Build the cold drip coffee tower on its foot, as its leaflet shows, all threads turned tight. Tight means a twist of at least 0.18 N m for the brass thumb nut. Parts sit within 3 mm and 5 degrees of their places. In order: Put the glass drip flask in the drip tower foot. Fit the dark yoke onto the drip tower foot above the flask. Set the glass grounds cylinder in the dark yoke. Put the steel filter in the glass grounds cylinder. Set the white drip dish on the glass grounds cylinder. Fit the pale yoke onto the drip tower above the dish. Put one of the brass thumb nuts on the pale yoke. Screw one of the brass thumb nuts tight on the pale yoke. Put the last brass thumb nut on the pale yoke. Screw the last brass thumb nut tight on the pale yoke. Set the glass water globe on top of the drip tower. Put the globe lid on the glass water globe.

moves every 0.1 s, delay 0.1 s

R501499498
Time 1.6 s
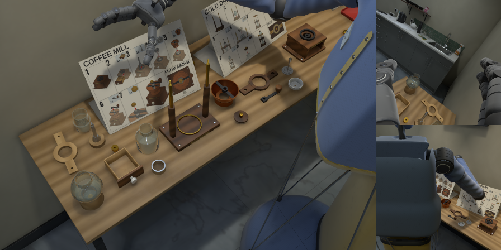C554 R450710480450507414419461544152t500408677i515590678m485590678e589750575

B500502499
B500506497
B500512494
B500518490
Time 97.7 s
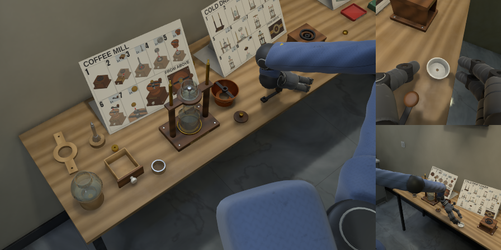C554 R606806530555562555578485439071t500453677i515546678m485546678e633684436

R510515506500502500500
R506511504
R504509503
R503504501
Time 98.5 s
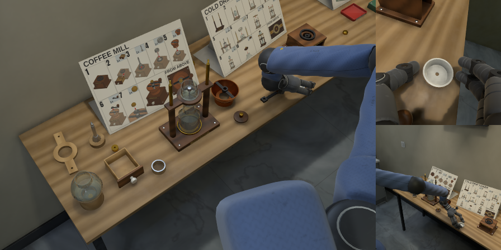C554 R611814534557562554576485437071t500452676i515547678m485546678e630688437

Rt500510500i500490500m500490500
Rt500512500i500488500m500488500
Rt500512500i500488500m500488500
Rt500501500i500499500m500499500
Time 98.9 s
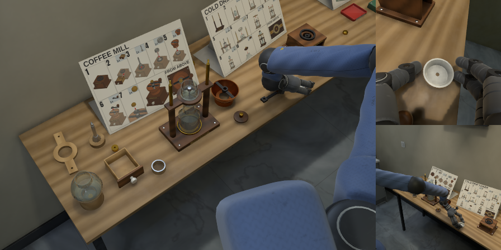C554 R611814534557562554576485437054t500461677i515538678m485538678e630688437

Rt500502499i500501499m500498499
Rt500505498i500500499m500496498
Rt500506499i500497500m500495499
Rt500508499i500495500m500493499
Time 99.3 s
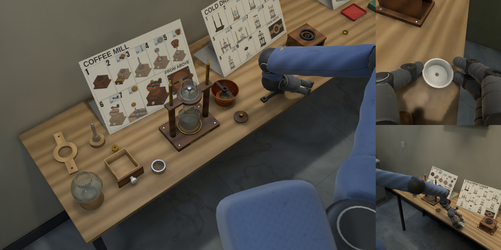C554 R611814534557562553576485437053t500462676i515536677m485538678e630688437

Rt500507499
Rt500507499i500497499m500491499
Ri500498500m500490499
Rt500507499i500498500
hold
R500494498
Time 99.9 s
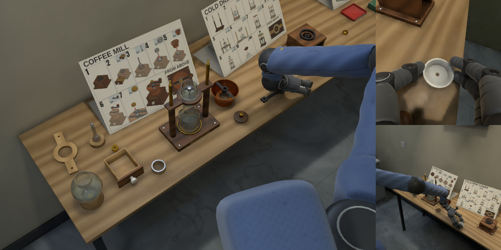C554 R611814534557562553576485437049t500463676i515530677m485538678e630688437

R500487498
R497480497
R493477495
R484474488500497500500e503489499
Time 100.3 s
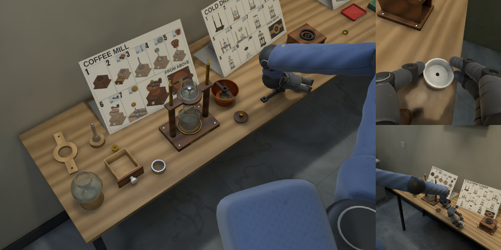C554 R611809533557562553576485437048t500464676i515530677m485539678e632686436

R475471481500493500500
R466466475500489500500
R462464470500487499500
R459464468500484500500
